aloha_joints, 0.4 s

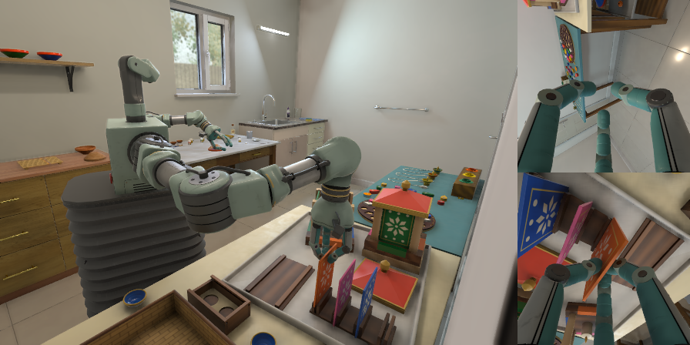R joints 77 87 -66 89 -135 127 21, 361 -599 147, -2 2 -100, -42 91 3, 0, tips 0 -10 146, 5 4 145, -5 4 145. L joints 101 85 -97 103 150 -62 -9, 479 357 221, 44 -70 -57, -66 17 -73, 32, tips 0 19 146, 17 -10 146, -29 -17 146. Torso joints 327. Base. Camera -38 -1010 521, 44 85 -30, 89 -46 1
[1.764, 1.491, -1.700, 1.803, 2.612, -1.085, -0.149, 0.23, 0.000, 0.019, 0.146, 0.017, -0.010, 0.146, -0.029, -0.017, 0.146, 1.344, 1.518, -1.150, 1.546, -2.356, 2.223, 0.374, 0.00, 0.000, -0.010, 0.146, 0.005, 0.004, 0.145, -0.005, 0.004, 0.145, 0.327, 0.000, 0.000, 0.000]

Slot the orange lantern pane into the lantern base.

[1.753, 1.491, -1.688, 1.802, 2.611, -1.086, -0.148, 0.23, 0.000, 0.018, 0.146, 0.017, -0.010, 0.146, -0.029, -0.018, 0.146, 1.523, 1.352, -1.148, 1.515, -2.612, 2.558, 0.542, 0.22, 0.000, 0.016, 0.129, -0.024, -0.014, 0.118, 0.023, -0.014, 0.119, 0.327, 0.000, 0.000, 0.000]
